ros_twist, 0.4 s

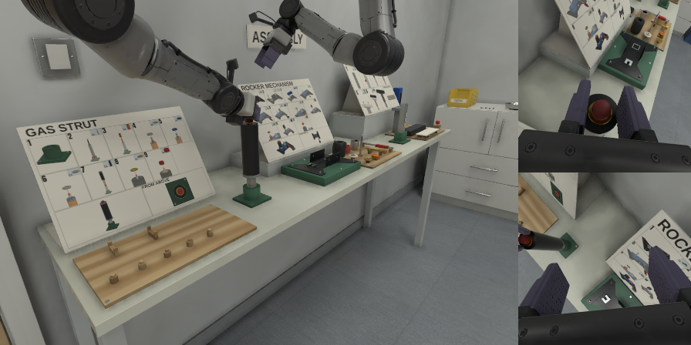R 304 -165 1168, 37 44 -82, 76 -65 0, 94. L 207 32 1038, 22 -89 -41, -97 -24 1, 33. Base. Camera -330 670 1168, 59 -73 -34, -79 -62 -3

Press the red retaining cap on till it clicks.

right_twist: {linear: {x: 0.000, y: 0.000, z: 0.000}, angular: {x: 0.00, y: 0.00, z: 0.00}}
right_gripper: {position: 0.094}
left_twist: {linear: {x: 0.002, y: -0.004, z: 0.001}, angular: {x: 0.64, y: 0.18, z: 0.16}}
left_gripper: {position: 0.033}
cmd_vel: {linear: {x: 0.000, y: 0.000}, angular: {z: 0.000}}
